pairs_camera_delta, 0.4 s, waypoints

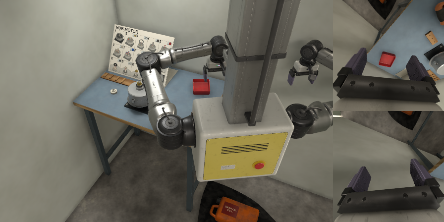R 658 -150 1412, 4 72 69, -100 8 -3, 94. L 242 -168 1417, 4 72 69, -100 8 -3, 94. Base. Camera 1922, -4 -72 -69

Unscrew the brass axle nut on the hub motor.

R: position x=+0 y=+0 z=+0 | L: position x=-32 y=-5 z=+5 rotation rx=+0.9 ry=+16.1 rz=+15.6 grip=-40 | base forward=+0 left=+0 turn_left=+0.0
